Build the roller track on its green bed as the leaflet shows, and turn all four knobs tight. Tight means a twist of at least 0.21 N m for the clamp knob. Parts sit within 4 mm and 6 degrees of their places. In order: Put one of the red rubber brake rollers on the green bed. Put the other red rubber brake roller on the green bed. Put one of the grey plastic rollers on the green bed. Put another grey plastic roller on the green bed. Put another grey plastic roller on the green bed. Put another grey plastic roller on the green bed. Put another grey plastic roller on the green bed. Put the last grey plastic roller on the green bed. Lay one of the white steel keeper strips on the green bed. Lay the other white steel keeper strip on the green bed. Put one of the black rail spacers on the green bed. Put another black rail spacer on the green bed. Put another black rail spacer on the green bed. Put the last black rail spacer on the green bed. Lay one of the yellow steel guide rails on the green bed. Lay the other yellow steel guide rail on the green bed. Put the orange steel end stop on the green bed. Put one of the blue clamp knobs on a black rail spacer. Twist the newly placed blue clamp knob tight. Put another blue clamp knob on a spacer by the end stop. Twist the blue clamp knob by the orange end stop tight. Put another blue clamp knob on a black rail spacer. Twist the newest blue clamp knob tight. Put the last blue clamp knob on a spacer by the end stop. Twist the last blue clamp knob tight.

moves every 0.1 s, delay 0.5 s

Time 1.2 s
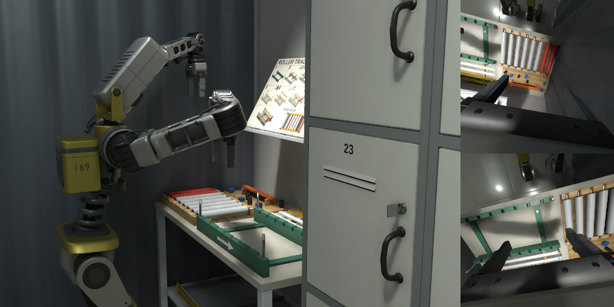C509 R492580670500600500458500591110e497535599 L466528760500600500458500591110e422498708

hold
R500503500 L500503500
R500510500e500509500 L500510500e500509500
R500518500e500518500 L500518500e500518500
R500523500e500523500 L500523500e500522499
R500524500e501523500 L500524500e501521498
R500522500e500521500 L500522500e501520499
R500517500e499518500 L500518500e500520501
R500510500e499514500 L500511500e499517504
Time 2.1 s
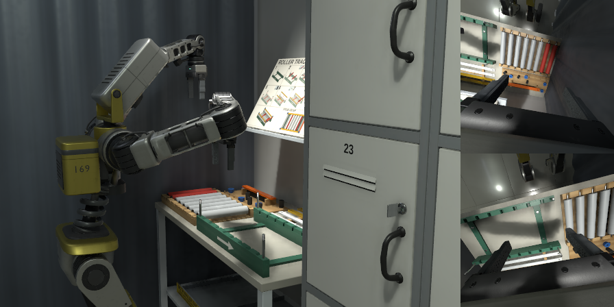C509 R492585670500600500458500591110e497539599 L466532760500600500458500591110e422502708

hold
hold
hold
hold
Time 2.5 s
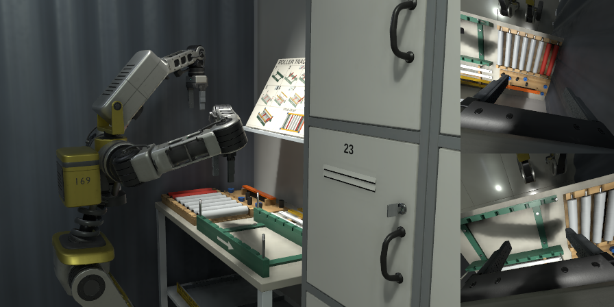C509 R492594670500600500458500591110e498548598 L466542760500600500458500591110e422511707

hold
R500502503500501500460 L499492497500499497460
R501503507501503500460 L499482494501498493460
R501503509501503501460 L500470489501498488460e491494491
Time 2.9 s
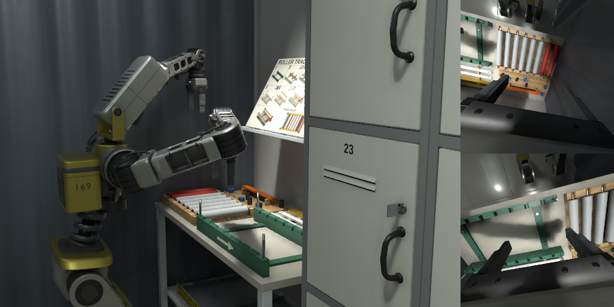C509 R492595670500600500458500591110e497550599 L466542760500600500458500591110e422513708

R501503509501503501468 L505460485499499483460
R501504510501504500500 L516453482496502477500
R501505511502505500500 L525450482493506473500e486492511
R501506514502505501500 L533454480490511471500e493495516
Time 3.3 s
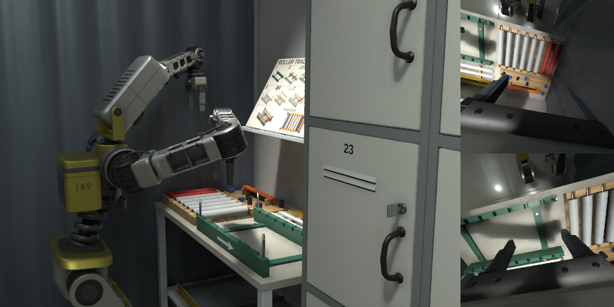C509 R493595671500600500459500591078e497550599 L466540759503600500457501590096e421513708

R502506515502506501500 L538459477488517472500e497499520
R503506515502506500500 L533460472489521473500e499500518
R502506515502506500500 L524458467491523473500e499500511
R501506515502506501500 L511456461495522475500e495498502
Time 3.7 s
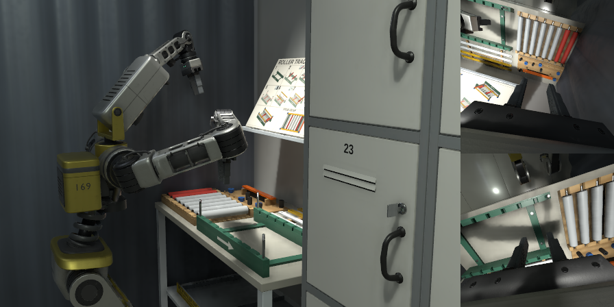C509 R493597676499600502465497594038e498551603 L472519751537593494463520591041e414509707

R502506516503506501500 L499454459498520477500e492496494
R502506516503507500500 L489454459500516480500e489494489
R502506516502507500500 L483456460501513482500e486493488
R502506516502506500500 L479458461502511484500e485494488
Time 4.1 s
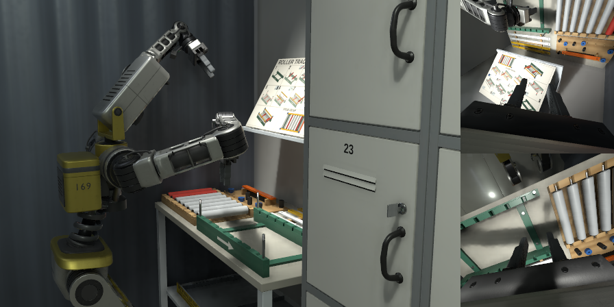C509 R494600682499600505474495596038e499552608 L485501738564568465503543590041e413508714

R502506515502505500500 L476459463503509486500e487495490
R502505514502505500500 L474459463503508487500e487495493
R502505514502506500500 L473461465503507487500e489496496
R502505513502506500500 L475465469503505489500
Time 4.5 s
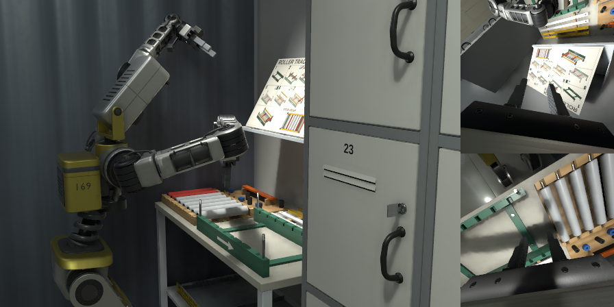C509 R495603689498600509484491598038e499553613 L481481721571547447538537585041e409506711

R501505511502504500500 L478470474503504491500
R501504509502503500500 L484478482502503493500
R501503508501503500500 L490486489501501496500
R501502507501503500500 L495492493500501498500
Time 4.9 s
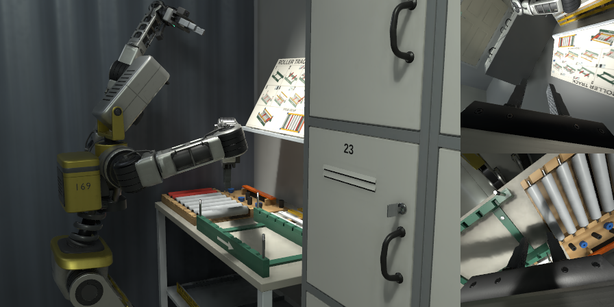C509 R496605695499599511491489599038e499554616 L471465706572536441554525581041e404504708

R501502506501502500500 L497495496500501498500
L498497497
R500501501
hold
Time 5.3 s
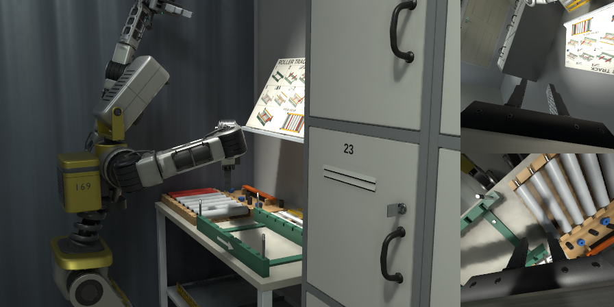C509 R496607700500599514498486599038e499555620 L462453696574530439560514579041e400503712

R500500500
B500500501
B500500508
B500500522
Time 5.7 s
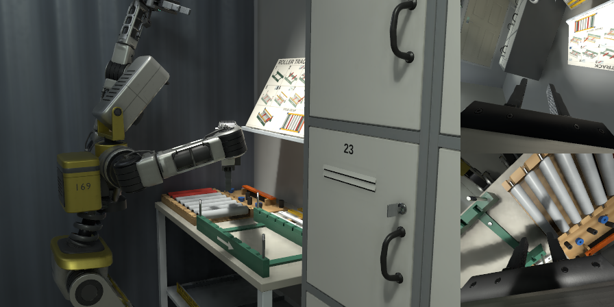C509 R497607702500599515500485599038e498555622 L461451694574528438561513578041e400503713

B500500538
R499500502 L499500502 B500500552
B500500561
B500500567
B500500569
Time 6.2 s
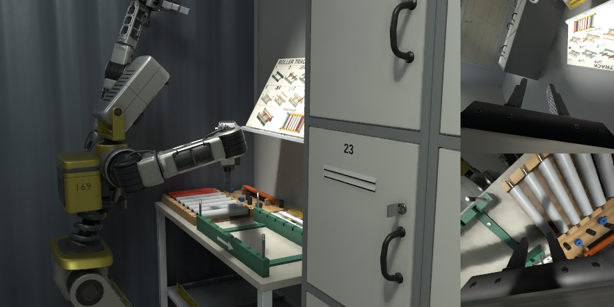C509 R495607705500599515497485599038e499555625 L460451696575528441558513580041e398503713

B500500568
B500500562
B500500552
B500500539
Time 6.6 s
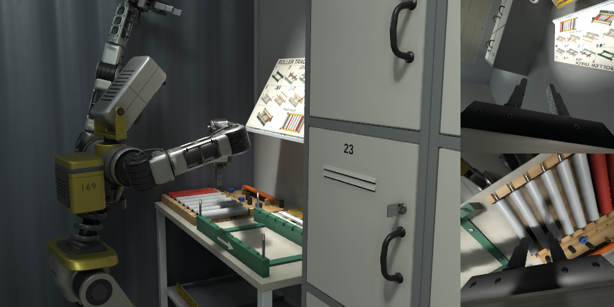C509 R484607723497599514479485597038e503555644 L451451708585528455543513589041e387503713

B500500524
R501500499
L502500499
hold
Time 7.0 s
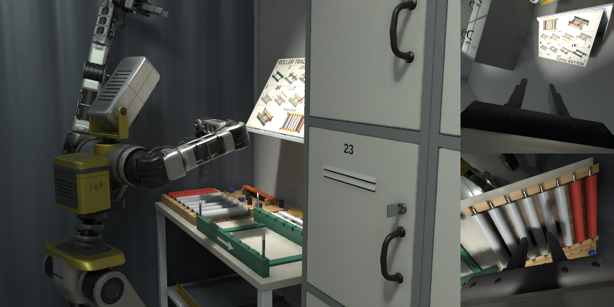C509 R469607739494599514461485591038e502555665 L439451718592528472526513596041e376503711

R500500500 L500500500
hold
hold
hold
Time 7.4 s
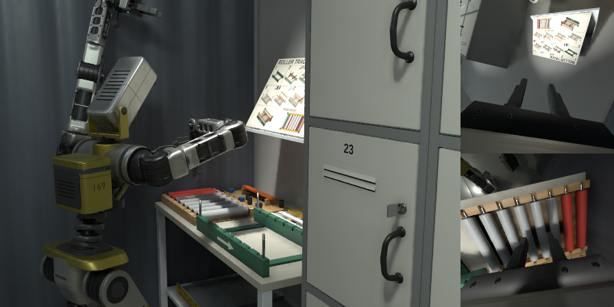C509 R466607742494599513457485589038e502555670 L437451720593528476521513597041e373503710

R497506510
R493512522
R489519534
R487522541
R486524544
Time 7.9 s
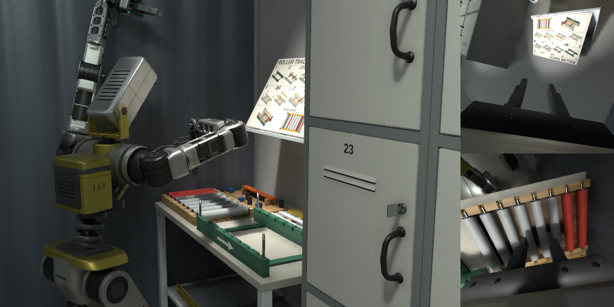C509 R466607742494599513457485589038e502555670 L437451720593528476521513597041e374503710

R486523542
R489519533
R493513523
R497508513
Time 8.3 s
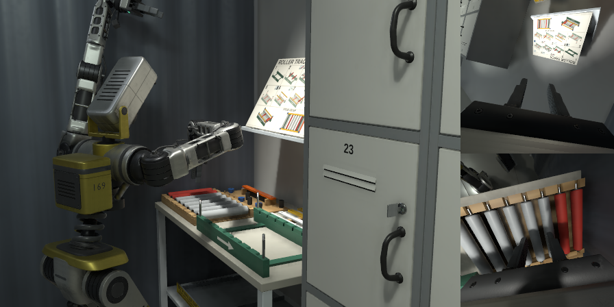C509 R463613753494599513457485589038e493560681 L437451720593528476521513597041e374503710

R499506505
R500504501
hold
R501501500
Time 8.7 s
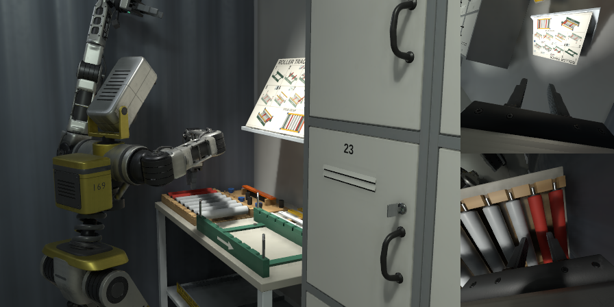C509 R457622769494599513457486589038e479567693 L437451720593528476521513597041e374503710

hold
hold
hold
R501505500500501500500
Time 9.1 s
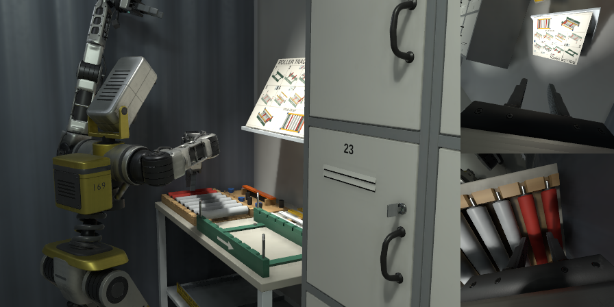C509 R457625771494599513457485589038e478568694 L437451720593528476521513597041e374503710

R501512500
R501517500
R501519500
R500517500
R500513500
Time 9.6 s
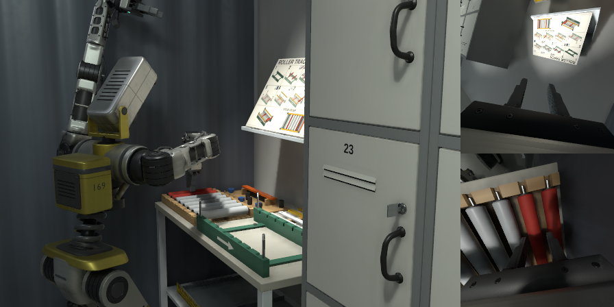C509 R457626771494599514458485589038e478569693 L437451720593528476521513597041e374503710

R500506500
R500502500
hold
hold
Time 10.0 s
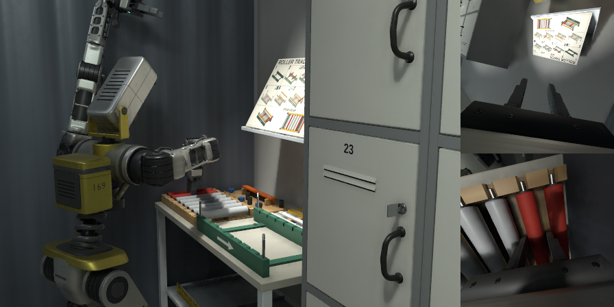C509 R458633771494599513458485590038e478573694 L437451720593528476521513597041e374503710

R500500500500500500462
hold
hold
hold
R500498500
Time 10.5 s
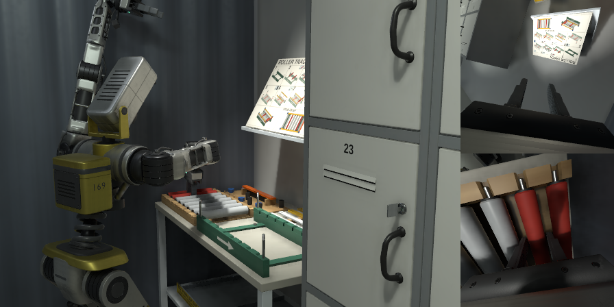C509 R458635771494599514458485590038e478573694 L437451720593528476521513597041e374503710

R500488499
R501475497
R507463487
R511459475
R517464465499500500500
R520472457
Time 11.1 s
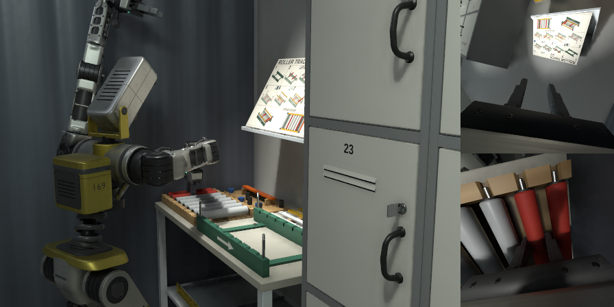C509 R457635771494599513458485590032e478573694 L437451720593528476521513597041e374503710

R522479453498500500500
R523484451498500499500e533485459
R523487450e530487457
R523489449498500499500e528492455
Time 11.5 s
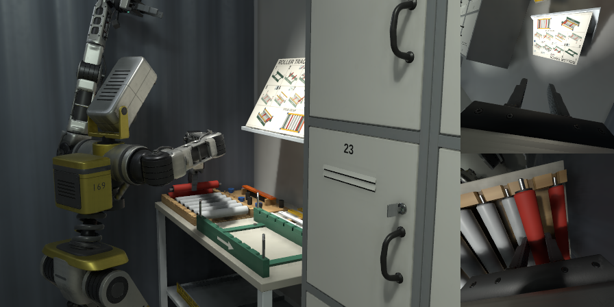C509 R460622765494599514458485590032e485565689 L437451720593528476521513597041e374503710

R524491449e524496454 Le501499497
R524493449498500500500e521498452
R524495449498500500500e518501451
R524496449498500499500e514503449 Le500500499
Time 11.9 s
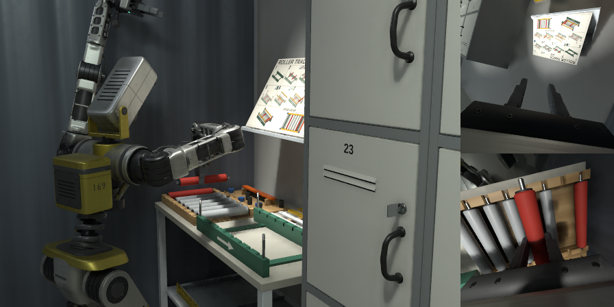C509 R470611743495599512458487590032e504557668 L437451720593528476521513597041e374503711

R524497449e511505447
R524499449498500499500e507507446
R524500449e503510446 Le500500500
R524502449e499513445
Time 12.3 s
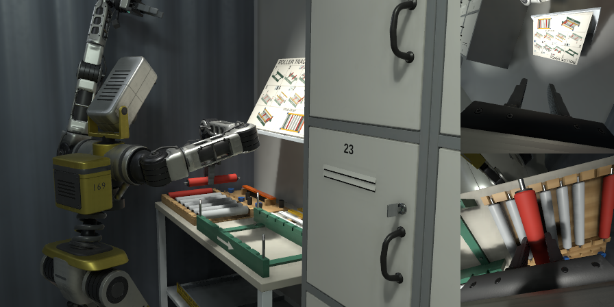C509 R481608720495599509458489590032e513556647 L437451720593528476522513597041e374503710

R524503449499500499500e494513445
R524504449498500499500
R524505450
R524506450
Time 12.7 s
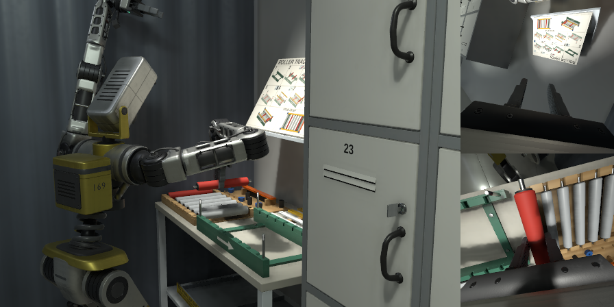C509 R491607698497600508458492590032e516559623 L437451720593528476521513597041e374503711

R524508449499500500500
R524508450498500499500
R524509451
R524510450498500499500
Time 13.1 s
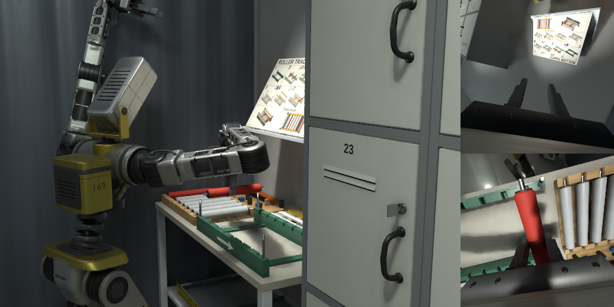C509 R501609676497600506458493590032e512567599 L437451720593528476521513597041e374503711

R524510450
R524510450498500499500e471517474
R524511450e472512478 Le501499496
R524511451498500499500e473503480
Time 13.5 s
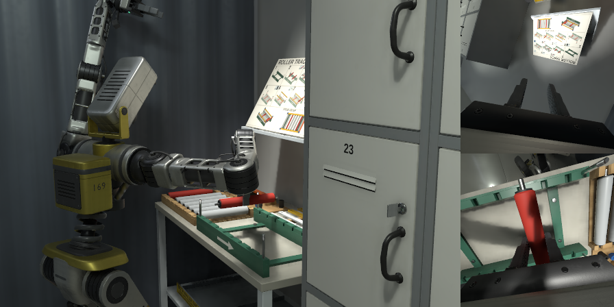C509 R510612657497600505458494590032e504574584 L437451720593528476522513597041e374503711

R523510452e476495483 Le500499498
R522509454498500498500
R518507464
R513505475499500499500
